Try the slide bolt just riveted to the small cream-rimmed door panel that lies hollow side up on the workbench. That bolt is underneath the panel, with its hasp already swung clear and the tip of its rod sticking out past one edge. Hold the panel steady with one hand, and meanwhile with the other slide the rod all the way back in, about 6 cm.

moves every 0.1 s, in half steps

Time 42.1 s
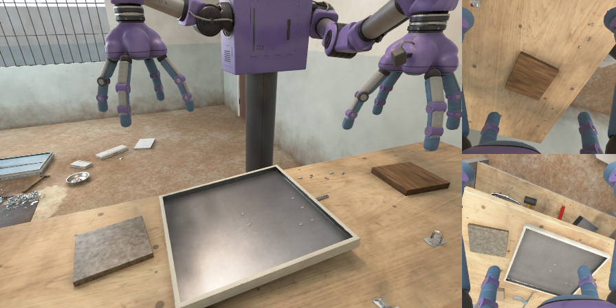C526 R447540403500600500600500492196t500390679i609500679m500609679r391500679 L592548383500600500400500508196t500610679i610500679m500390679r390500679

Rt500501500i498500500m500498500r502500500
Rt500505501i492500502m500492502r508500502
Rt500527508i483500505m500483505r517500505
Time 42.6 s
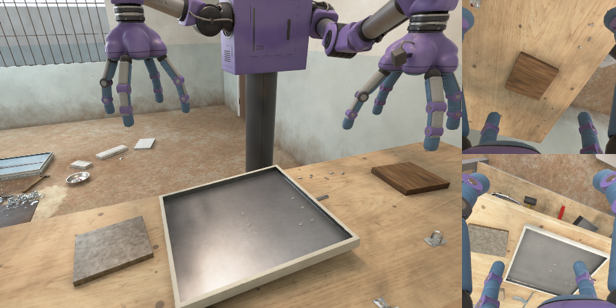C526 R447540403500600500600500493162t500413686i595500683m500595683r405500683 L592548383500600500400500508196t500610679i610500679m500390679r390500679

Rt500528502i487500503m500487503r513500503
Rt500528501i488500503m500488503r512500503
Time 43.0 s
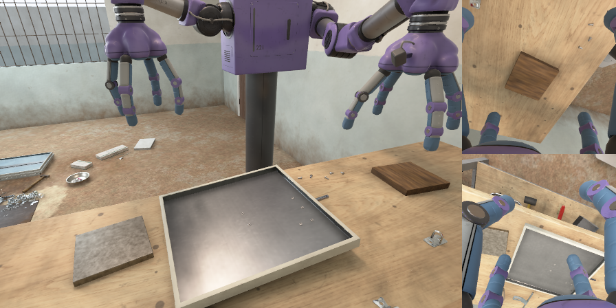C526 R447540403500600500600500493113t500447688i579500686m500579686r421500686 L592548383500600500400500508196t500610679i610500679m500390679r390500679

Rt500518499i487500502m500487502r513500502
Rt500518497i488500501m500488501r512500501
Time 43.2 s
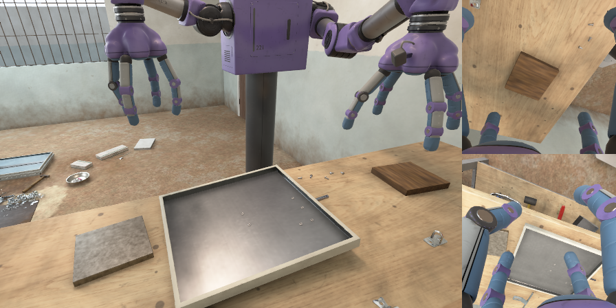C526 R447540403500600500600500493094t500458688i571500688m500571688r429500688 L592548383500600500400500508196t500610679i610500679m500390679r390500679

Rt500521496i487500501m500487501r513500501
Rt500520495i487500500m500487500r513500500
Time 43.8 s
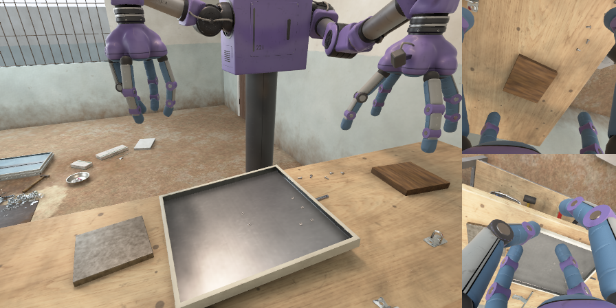C526 R448541402501600499600499493039t500489679i548500688m500548688r452500688 L591549383497600500400497508196t500610679i610500679m500390679r390500679

R526520477493496492500t500501500i489500499m500489499r511500499 L466530497498502524500
R530524473491494489500i489500498m500489498r511500498 L459534497498500532500
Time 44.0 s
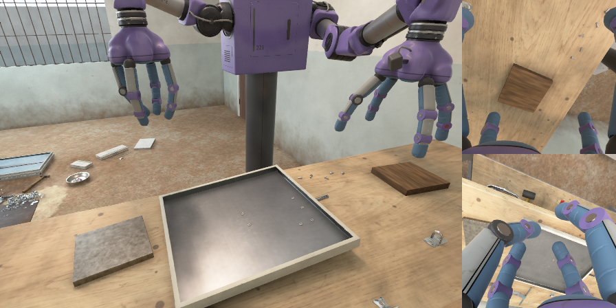C526 R451543399504600497600496494032t500490679i541500687m500541687r459500687 L587552383488599500401488509196t500610679i610500679m500390679r390500679

R534526468490494487500t500503498i488500498m500488498r512500498 L455536494497500534500
R538526466489494486500t500504497i488500498m500488498r512500498 L451534496496500537500
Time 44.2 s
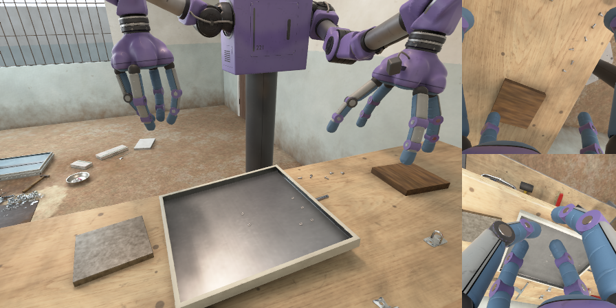C526 R454545396508599494600491497024t500491678i535500686m500535686r465500686 L582556382476597499403476509196t500610679i610500679m500390679r390500679

R538528463489494486500i489500498m500489498r511500498 L451526496496498537500
R538526463489494486500t500502498i488500497m500488497r512500497 L456520496498496539500
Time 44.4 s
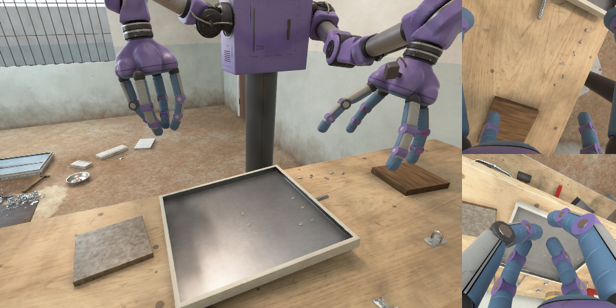C526 R458548392513599490599487500014t500494676i527500685m500527685r473500685 L576559382463593498407463508196t500610679i610500679m500390679r390500679

R538524463487494487500i488500496m500488496r512500496 L457514495496496540500
R540524465487494487500i488500496m500488496r512500496 L460512496495496538500
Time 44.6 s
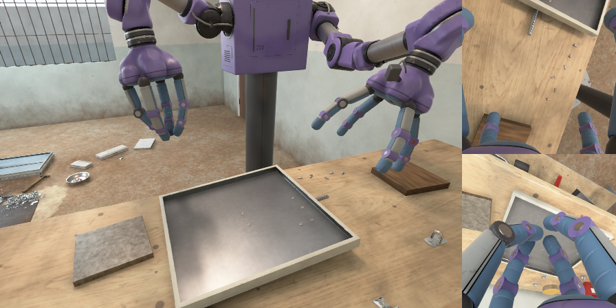C526 R463551388518597487598482502006t500495675i520500683m500520683r480500683 L571560382450587496413451507196t500610679i610500679m500390679r390500679

R540524465488494484500i490500496m500490496r510500496 L463506496496494537500
R538524463488494484500 L466500494496494537500
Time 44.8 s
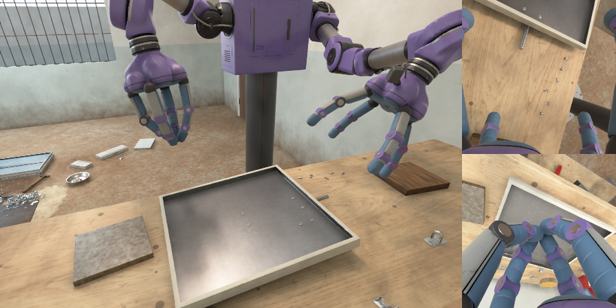C526 R467554384523596483597477506000t500495675i515500681m500513680r485500681 L566561381439579494421440506196t500610679i610500679m500390679r390500679

R538524463487494487500t500498502i495500498r505500498 L471496494496492537500
R538526463487494487500t500495504 L475494494496490537500
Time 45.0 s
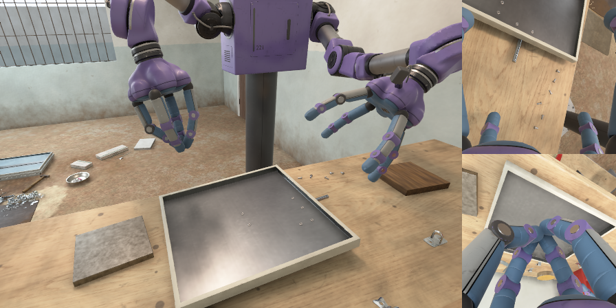C526 R471556380528594480596473509000t500495675i515500681m500512680r485500681 L563560380429570492429429505196t500610679i610500679m500390679r390500679

R538526463489494486500 L480492493496490537500
R538528466489494486500 L483492491496490537500
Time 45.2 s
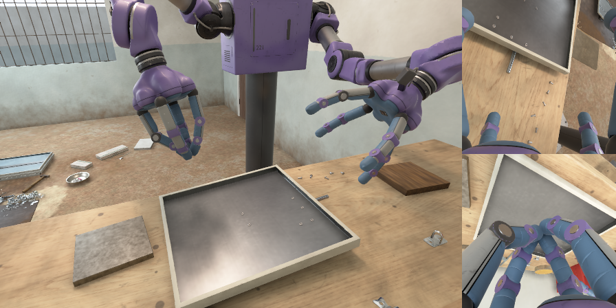C526 R476559376533591477594469512000t500494676i515500681m500512680r485500681 L560559380421560488439421504196t500610679i610500679m500390679r390500679

R536530467489494486500 L488492491496488537500
R534534468489494486500 L493492492495488535500
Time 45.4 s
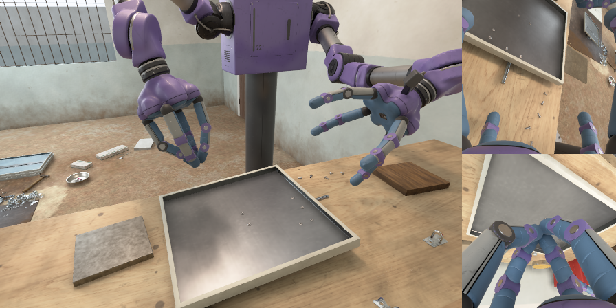C526 R480562372538589475592465515000t500494677i515500681m500512680r485500681 L558557379414549484451413502196t500610679i610500679m500390679r390500679

R533536466487494487500 L499494491497486534500
R533540469488496488500 L506496490497486534500
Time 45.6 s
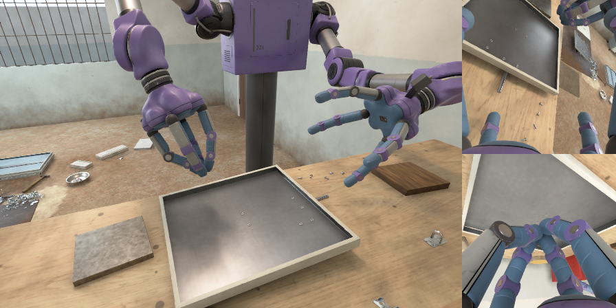C526 R483566368543586472590461519000t500494677i515500681m500512680r485500681 L558556377410537479462408501196t500610679i610500679m500390679r390500679

R532540472491496489500 L510500489497484534500
R530540473491496489500 L514506489499484533500
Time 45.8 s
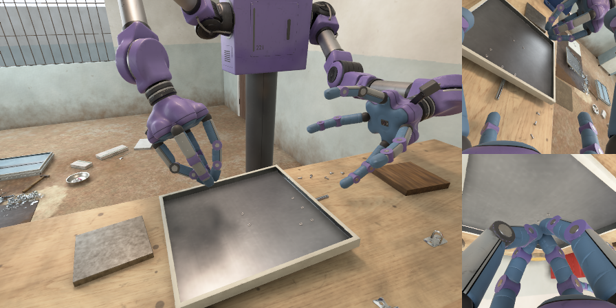C526 R487570365546583470588458521000t500494677i515500681m500512680r485500681 L559556376407526474473404499196t500610679i610500679m500390679r390500679

R525538476491496489500 L517508490500486531500
R519532482492496491500 L516508492500488523500
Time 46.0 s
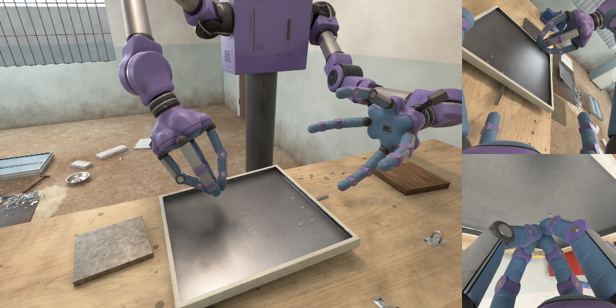C526 R490575362550581468586456524000t500494677i515500681m500512680r485500681 L560556375406515469485401498196t500610679i610500679m500390679r390500679

R515522486 L513506495500490516500
R509512492496498498500 L510504497500494512500
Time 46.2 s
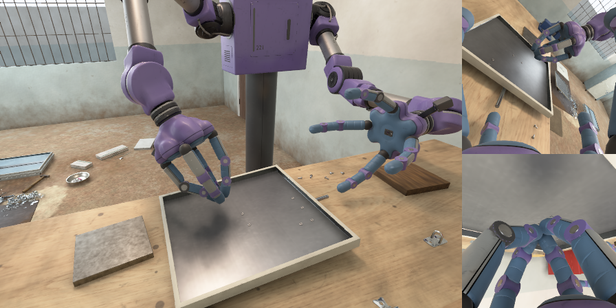C526 R492577361552579468585455526000t500494677i515500681m500512680r485500681 L562557374407509466491400497196t500610679i610500679m500390679r390500679

hold
R502500499499500498500
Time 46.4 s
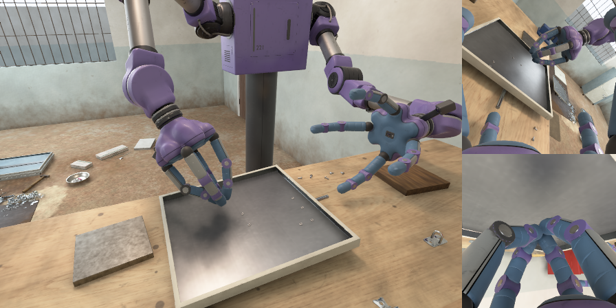C526 R492578360552579467585455527000t500494677i515500681m500512680r485500681 L563557374407507465494400497196t500610679i610500679m500390679r390500679

hold
R500500500
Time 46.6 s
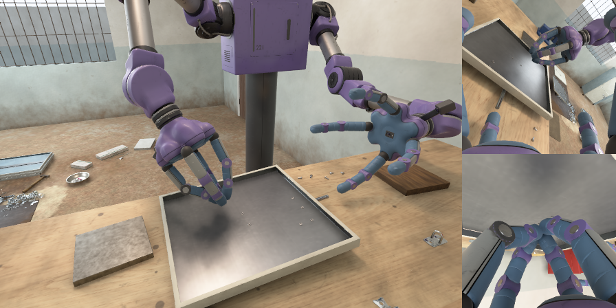C526 R492578360553578467585454527000t500494677i515500681m500512680r485500681 L563557374407507465494400498196t500610679i610500679m500390679r390500679

hold
R498508501
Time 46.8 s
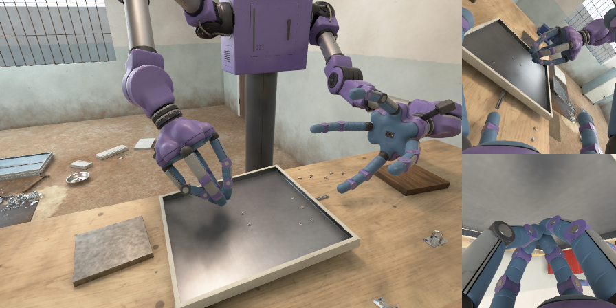C526 R492578360553578467585454527000t500494677i515500681m500512680r485500681 L563556374407507465494400498196t500610679i610500679m500390679r390500679

R499522503
R500532504
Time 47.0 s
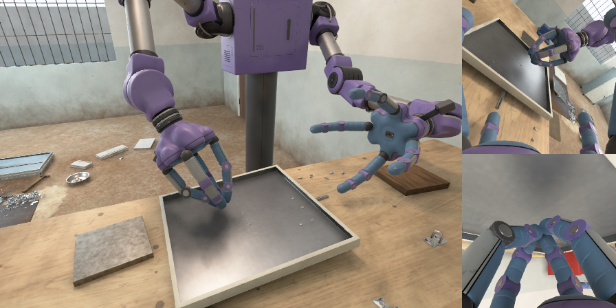C526 R492581361553578467585454527000t500494677i515500681m500512680r485500681 L563557374407507465494400498196t500610679i610500679m500390679r390500679

R499532503
R500528500
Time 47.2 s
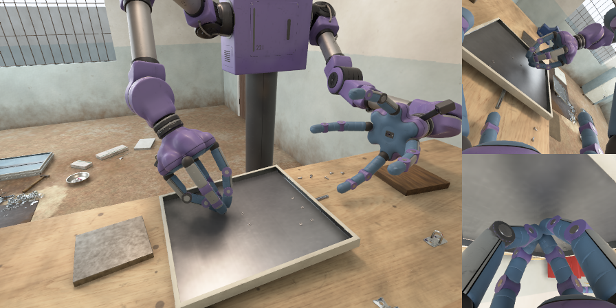C526 R492584361553578467585454527000t500494677i515500681m500512680r485500681 L563556374407507465494400498196t500610679i610500679m500390679r390500679

R501524502
R504520502i494500497
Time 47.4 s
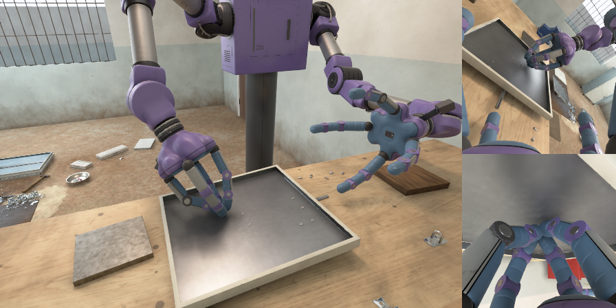C526 R492585361553578467585454527000t500494676i512501680m499512680r485500681 L562556374407507465494400498196t500610679i610500679m500390679r390500679

R507524503i493498496
R511528503i492496496
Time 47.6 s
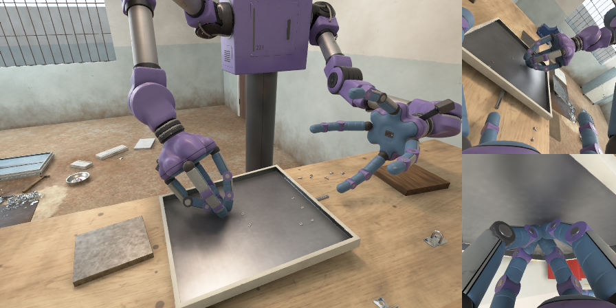C526 R492586361553578466585454527000t500495676i510504678m498513680r485500681 L562556374407507465494400498196t500610679i610500679m500390679r390500679

R512528504i491493497
R510526506i493489499 L499502498
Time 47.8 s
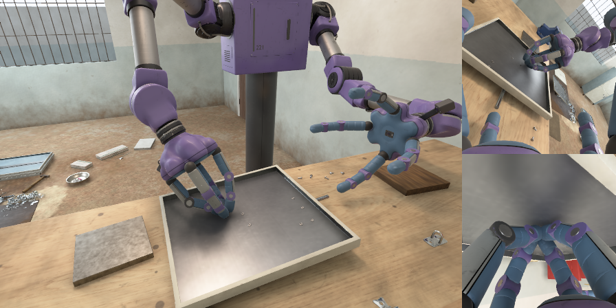C526 R493586361553578466585454527000t500495676i509505678m497514680r485500681 L563556374407507465494400498196t500610679i610500679m500390679r390500679

R508526505i493489499
Ri495489499
Ri497488500
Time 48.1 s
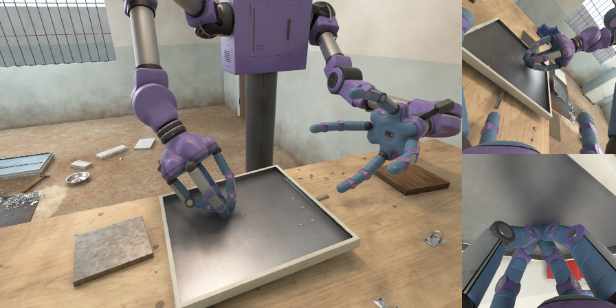C526 R493586361553578466585454527000t500494676i508505678m496514681r485500681 L562556374407507465494400498196t500610679i610500679m500390679r390500679

Ri498488500
R507530503i500488500 L498506501499500503500
R507534503i502488500 L496512505499498505500
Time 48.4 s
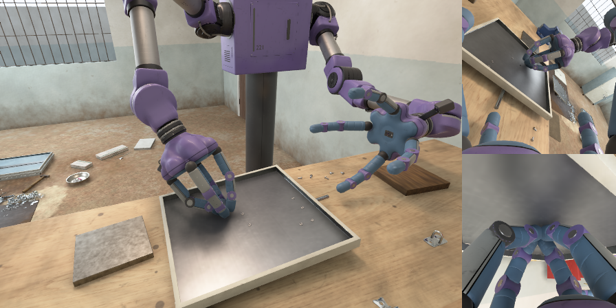C526 R493586361553577466584454527000t500494676i508505678m496514681r485500681 L562557374407506465494400498196t500610679i610500679m500390679r390500679

R507536503i504488501 L489518502
Ri505488502 L483518494499500503500
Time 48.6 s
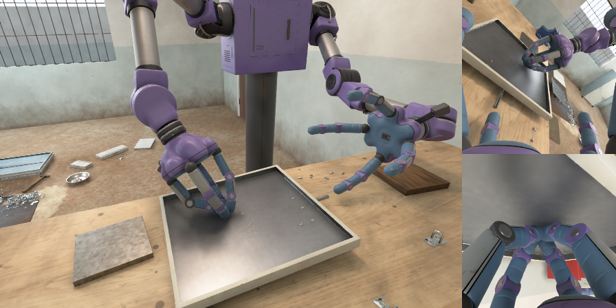C526 R493587361553577466584454527000t500496675i509506677m496515681r485500681 L561558375407504464496400498196t500610679i610500679m500390679r390500679

R508536505i505488503 L480510491
Ri504488503 L483506491
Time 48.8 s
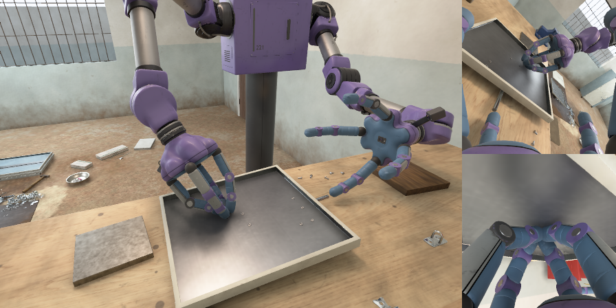C526 R493587361553578466585454527000t500496675i509506677m496515681r485501681 L559559374407503464497400499196t500610679i610500679m500390679r390500679

Rt500490507i501488502 L486506492
Rt500485509i499489501 L489504493
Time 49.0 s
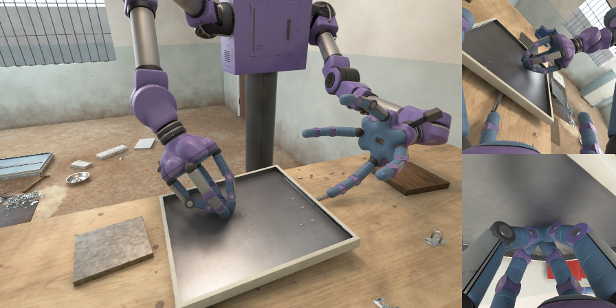C526 R493587361553578466585454527000t500496675i509506677m496515681r485501681 L558560374407503464497400499196t500610679i610500679m500390679r390500679

R508536505t500481510i497489500 L489500493
Rt500476512i500488502 L488500496
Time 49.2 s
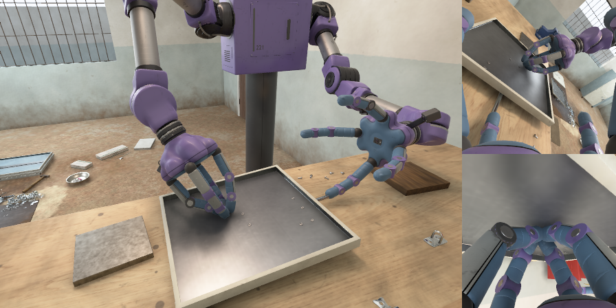C526 R493587361553578466585454527000t500496676i509506677m496515681r485501681 L557559373407504464496400499196t500610679i610500679m500390679r390500679

Rt500472513i501492502 L487502494
Rt500468513 L484502493
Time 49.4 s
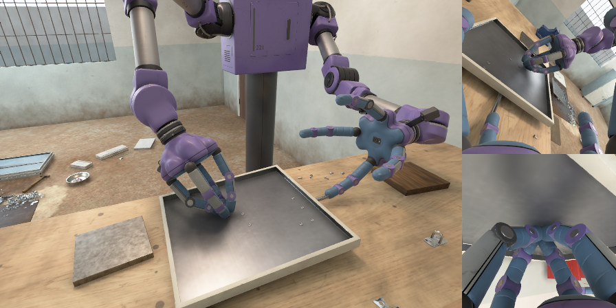C526 R493586361553577466585454527000t500496676i509506678m496515681r485501681 L556559373407505464495400498196t500610679i610500679m500389678r390500679

Rt500470512i502488502 L481502492m500502501
Rt500471512i503488503 L483502494
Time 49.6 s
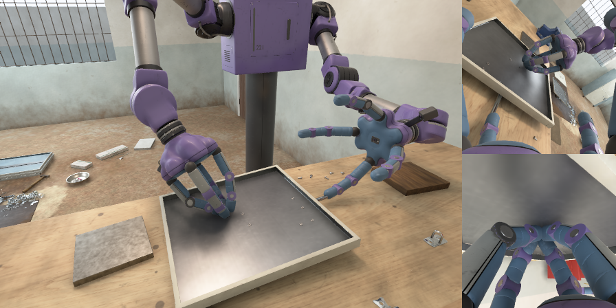C526 R493586361553577466584454527000t500495676i509505678m496515681r485500681 L555559373407506464495400498196t500610679i610500679m500388678r390500679

Ri504488503 L485504495m500503501
Ri506488503
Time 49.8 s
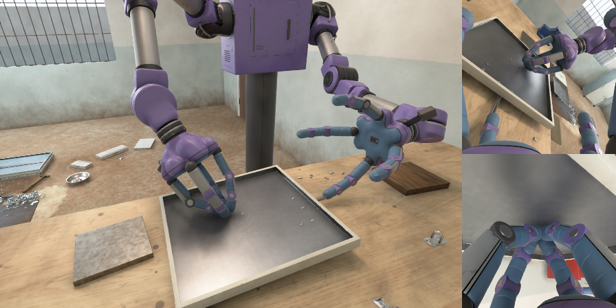C526 R493586361553577466584454527001t500494677i509505678m496515681r485500681 L554559373407506464494400498196t500610679i610500679m500388678r390500679

Rt500472511i507488504 Lm500504502
Ri508488504 L491502496
Lm500504502
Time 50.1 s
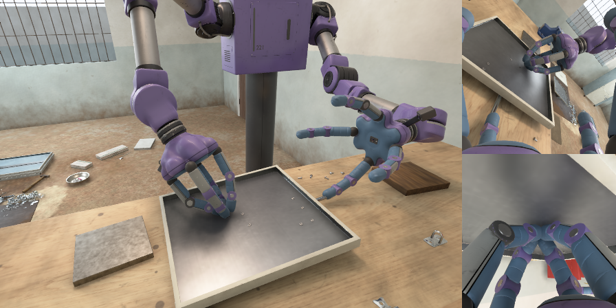C526 R494586361553577466584454527001t500493676i509504678m497514681r485500681 L554559373407507464494400498196t500610679i610500679m500389678r390500679

L488504496
L483506491m500505502
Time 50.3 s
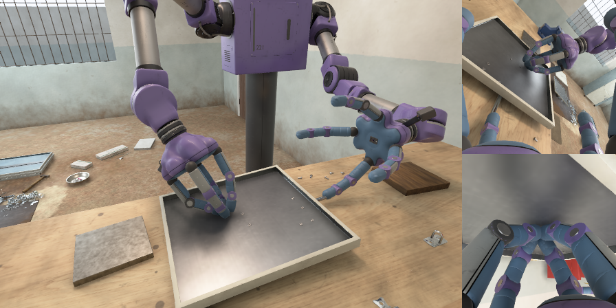C526 R494586361553577466584454527001t500493676i509504678m497514681r485500681 L554560372407507464494400498196t500610679i610500679m500389678r390500679

L478506490497500507500
L473506490
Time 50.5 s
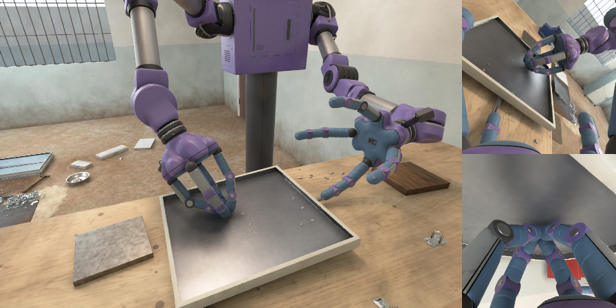C526 R494586361553577466584454527001t500493676i509504678m497514681r485500681 L552560372407507464493400498196t500610679i610500679m499390679r390500679

L471506490
L467506487
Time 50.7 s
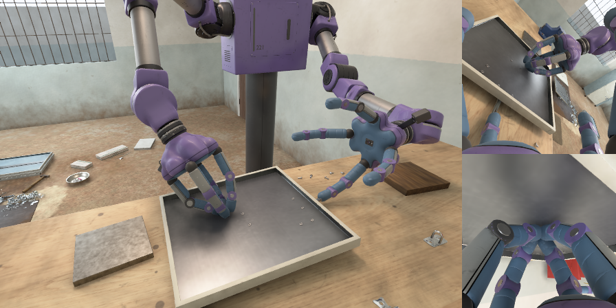C526 R494586361553577466584454527001t500493676i509504678m497514681r485500681 L550560371407507464493400497196t500610679i610500679m498390679r390500679

L465508488
L468506489m502504502
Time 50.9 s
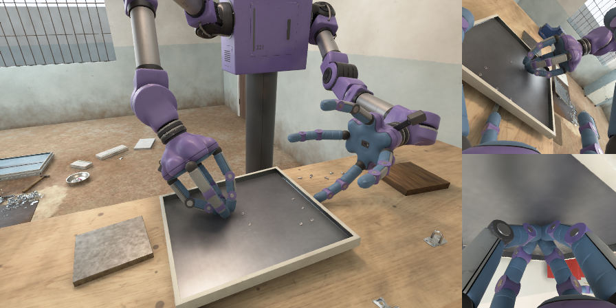C526 R494586361553577466584454527001t500493676i509504678m497514681r485500681 L548561370407507464493400497196t500610679i610500679m499390679r390500679

L474504492m503504502
L483504494
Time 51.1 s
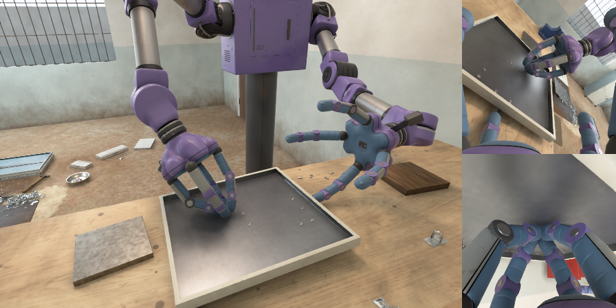C526 R494586361553577466584454527001t500493676i509504678m497514681r485500681 L546561370407507464493400497196t500610679i610500679m499390679r390500679

R504538502 L486504497
hold
Lm504504501
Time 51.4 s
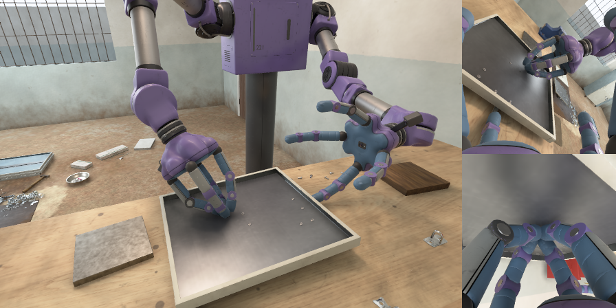C526 R494586361553577466584454527001t500493676i509504678m497514681r485500681 L546561370407507464493400497196t500610679i610500679m499391679r390500679

L485504495
L477510493m504503501
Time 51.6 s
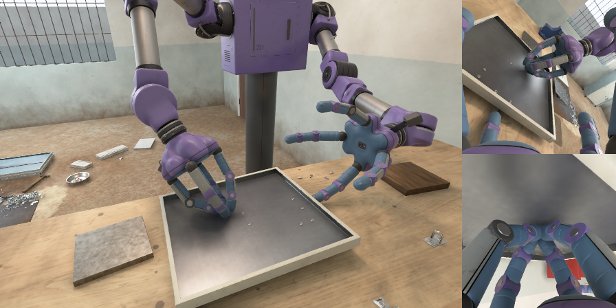C526 R494586361553577466584454527001t500493676i509504678m497514681r485500681 L546561369407507464493400497196t500610679i610500679m499391679r390500679

L474510492
L473508493
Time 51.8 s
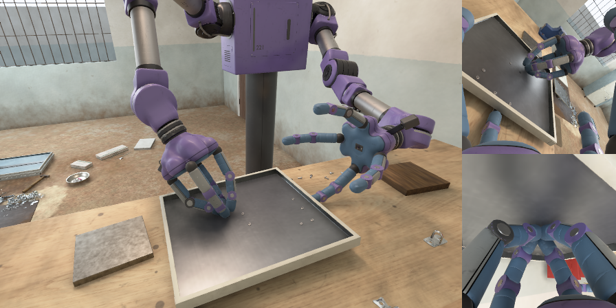C526 R494586361553577466584453527001t500493676i509504678m497514681r485500681 L544562369407507464494400497196t500610679i610500679m499393680r390500679

L474506492
L473506493m504500500
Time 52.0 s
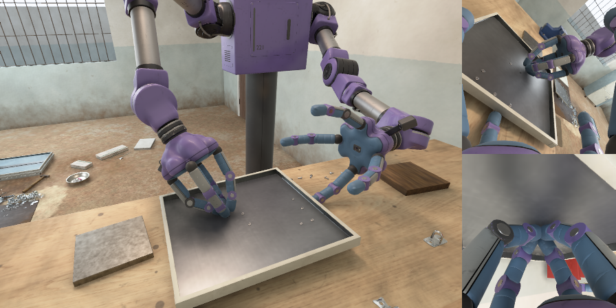C526 R494586361553577466584454527001t500493676i509504678m497514681r485500681 L543563368407508464493400497196t500610679i610500679m499391679r390500679

L471502494m504501501
L474498495
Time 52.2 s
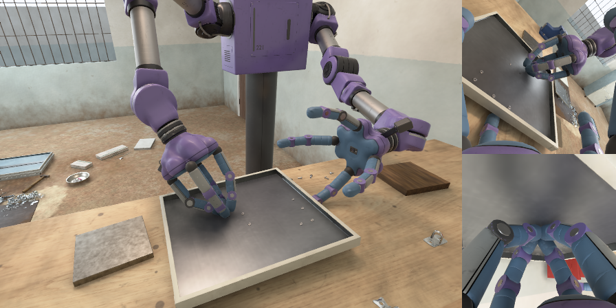C526 R494586361553577466584454527001t500493676i509504678m497514681r485500681 L541563368407508464493400497196t500610679i610500679m499387677r390500679

L475498497m504505503
L473500498m505507503
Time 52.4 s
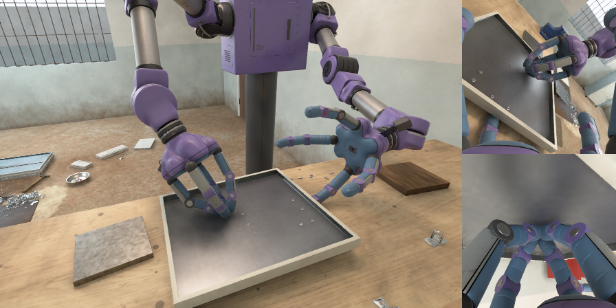C526 R493586361553577465584454527001t500493676i509504678m497514681r485499681 L540563367407509464492400496196t500610679i610500679m499386677r390500679

R506538506 L477500497m505508504
Lm505508503
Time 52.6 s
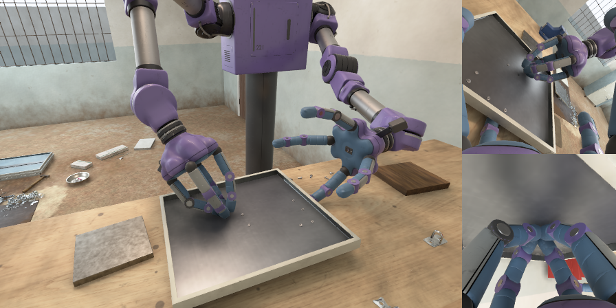C526 R493586361553577465584454527001t500493676i509504678m497514681r485499681 L538563367407508464493400496196t500610679i610500679m499387678r390500679

Lm506508503
R504538507 L493496500m506509503
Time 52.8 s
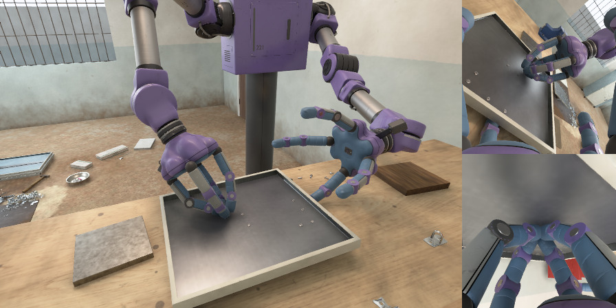C526 R493586361553577465585454527001t500493676i509504678m497514681r485499681 L538563367407507464494400496196t500610679i610500679m499388678r390500679

hold
Lm506510503
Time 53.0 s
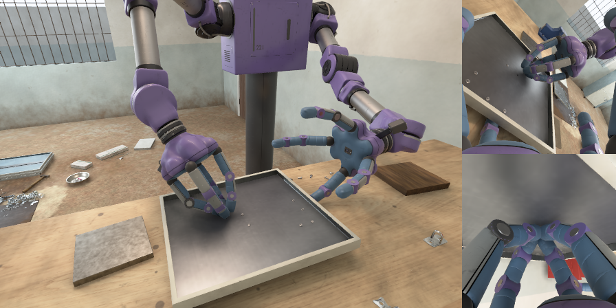C526 R493586361553577465584454527001t500493676i509504678m497514681r485499681 L538563367407507464494400496196t500610679i610500679m499388678r390500679

hold
L498498501m506511504
